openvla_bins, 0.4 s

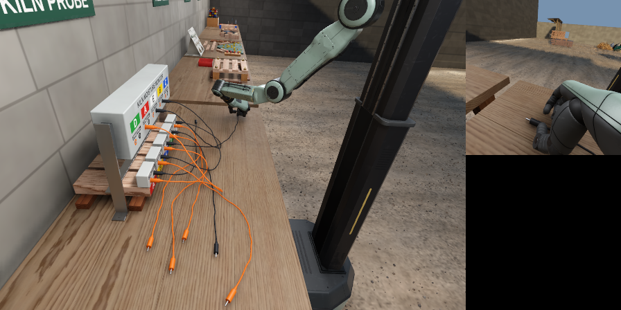R 33 -253 1533, -9 48 87, 100 1 9, 11, tips 22 36 129, 23 78 131, 8 53 90, -13 48 79. Base. Camera 622, 6 -84 -53

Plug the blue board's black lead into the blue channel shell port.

125 139 146 127 138 136 11 128 132 128 128 124 128 128 128 128 128 128 128 128 128 128
